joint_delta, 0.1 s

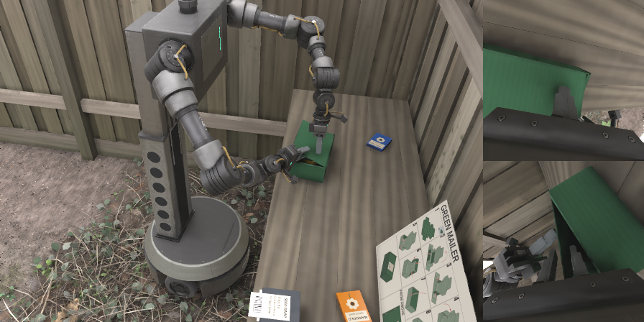R joints 48 34 -106 96 29 -3 -22, 510 -23 909, 52 83 -18, -33 0 -94, 26. L joints 83 7 -109 77 -53 -1 -19, 563 6 910, 7 -28 -96, 1 -96 28, 0. Torso joints 840. Base. Camera 628 -1322 1948, -21 73 -65, 96 28 1

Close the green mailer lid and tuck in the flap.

R498529498519503513495499 L498499499498501500499500 B500500500
